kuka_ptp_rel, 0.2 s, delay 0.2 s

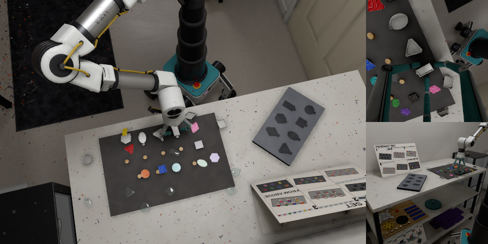R joints 6 91 -59 132 49 -54 -33, 267 -416 27, 0 0 -100, 1 100 0, 46, tips 0 -29 199, 25 15 200, -26 15 200. Torso joints 481. Base. Camera 544 -661 1242, -21 22 -95, 74 67 -1

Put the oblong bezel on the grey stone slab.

GRIP(46.0)
